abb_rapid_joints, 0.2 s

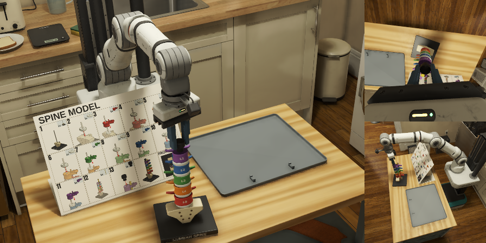R joints 1 45 43 0 93 168, 735 -7 1125, -1 0 -100, 20 -98 0, 26. Torso joints 464. Base. Camera 1769 -372 1893, -79 29 -54, 38 92 -6
MoveAbsJ [0.7,44.6,42.6,0.1,93.2,167.8], vmax, fine, tool0;
g_MoveTo 26.1;
Set_torso [464.3];
Set_base [0.0,0.0,0.0];

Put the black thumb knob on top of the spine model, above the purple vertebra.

MoveAbsJ [1.0,44.7,42.2,0.8,93.5,167.0], vmax, fine, tool0;
g_MoveTo 41.1;
